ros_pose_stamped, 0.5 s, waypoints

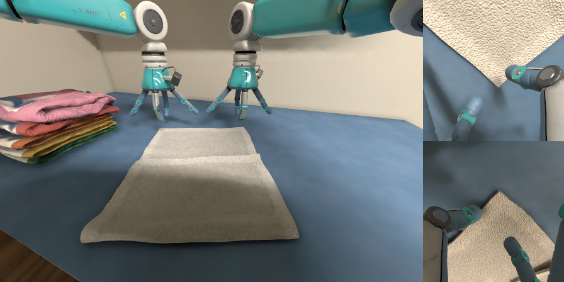R 580 -33 54, -4 0 -100, -99 -13 4, 37, tips 0 -25 123, 92 0 112, 0 25 123, -95 0 110. L 549 190 52, -5 -1 -100, -99 -13 5, 37, tips 0 25 123, 96 0 109, 0 -25 123, -92 0 112. Base. Head 6 31. Camera 167 9 208, 85 9 -52, 10 -99 0
right_pose: {position: {x: 0.5798, y: -0.0334, z: 0.0538}, orientation: {x: 0.752, y: -0.659, z: -0.017, w: 0.014}}
right_gripper: {position: 0.0366}
right_thumb: {thumb_x: 0.0000, thumb_y: -0.0249, thumb_z: 0.1233}
right_index: {index_x: 0.0922, index_y: 0.0000, index_z: 0.1120}
right_middle: {middle_x: 0.0000, middle_y: 0.0251, middle_z: 0.1234}
right_ring: {ring_x: -0.0949, ring_y: 0.0000, ring_z: 0.1098}
left_pose: {position: {x: 0.5488, y: 0.1903, z: 0.0518}, orientation: {x: 0.751, y: -0.659, z: -0.017, w: 0.021}}
left_gripper: {position: 0.0366}
left_thumb: {thumb_x: 0.0000, thumb_y: 0.0250, thumb_z: 0.1229}
left_index: {index_x: 0.0961, index_y: 0.0000, index_z: 0.1087}
left_middle: {middle_x: 0.0000, middle_y: -0.0251, middle_z: 0.1232}
left_ring: {ring_x: -0.0921, ring_y: 0.0000, ring_z: 0.1122}
base: {forward: 0.0000, left: 0.0000, turn_left: 0.000}
head: {pan: 0.101, tilt: 0.550}

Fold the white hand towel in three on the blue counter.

right_pose: {position: {x: 0.5801, y: -0.0371, z: 0.0153}, orientation: {x: 0.749, y: -0.662, z: -0.017, w: 0.014}}
right_gripper: {position: 0.0368}
right_thumb: {thumb_x: 0.0000, thumb_y: -0.0248, thumb_z: 0.1233}
right_index: {index_x: 0.0963, index_y: 0.0000, index_z: 0.1082}
right_middle: {middle_x: 0.0000, middle_y: 0.0252, middle_z: 0.1235}
right_ring: {ring_x: -0.0966, ring_y: 0.0000, ring_z: 0.1082}
left_pose: {position: {x: 0.5524, y: 0.1977, z: 0.0148}, orientation: {x: 0.751, y: -0.659, z: -0.017, w: 0.021}}
left_gripper: {position: 0.0365}
left_thumb: {thumb_x: 0.0000, thumb_y: 0.0257, thumb_z: 0.1228}
left_index: {index_x: 0.0957, index_y: 0.0000, index_z: 0.1092}
left_middle: {middle_x: 0.0000, middle_y: -0.0248, middle_z: 0.1231}
left_ring: {ring_x: -0.0955, ring_y: 0.0000, ring_z: 0.1089}
